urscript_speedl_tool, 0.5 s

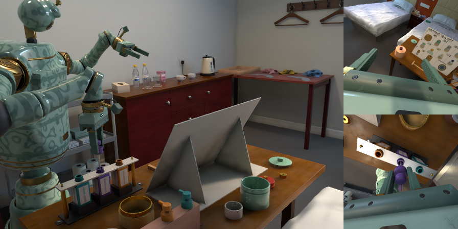R -247 341 878, 0 100 -1, -16 -1 -99, 31. L -153 104 1524, 88 40 -26, -28 0 -96, 110. Base. Camera 534, -1 27 96, 100 4 0

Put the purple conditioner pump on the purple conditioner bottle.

speedl(in_tool([0.000, -0.001, 0.098, 0.00, 0.00, -0.01]), a=5) # right
rq_move(194) # right
speedl(in_tool([0.000, 0.000, 0.000, 0.00, 0.00, 0.00]), a=5) # left
rq_move(0) # left
set_base([0.000, 0.000, 0.000])
